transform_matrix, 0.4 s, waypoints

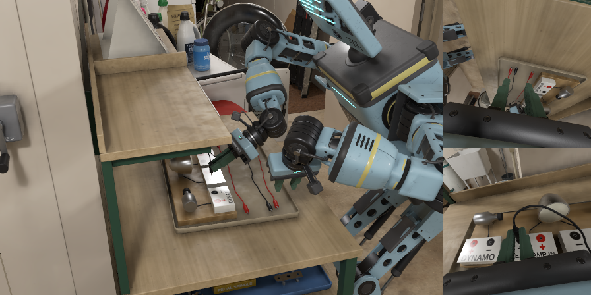R 588 78 89, 86 10 -50, 12 -99 1, 10. L 458 329 156, 0 -50 -86, 100 0 0, 28. Base. Camera 803 1339 814, -16 -87 -46, -98 20 -2
right matrix: 0.497 0.122 0.859 0.588 0.073 -0.992 0.099 0.078 0.865 0.014 -0.502 0.089; gripper: 0.010
left matrix: 0.000 1.000 -0.002 0.458 0.863 -0.001 -0.505 0.329 -0.505 -0.002 -0.863 0.156; gripper: 0.028
base: 0.000 0.000 0.000

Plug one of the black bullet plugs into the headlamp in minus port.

right matrix: 0.496 0.123 0.860 0.593 0.073 -0.992 0.100 0.079 0.865 0.013 -0.501 0.075; gripper: 0.000
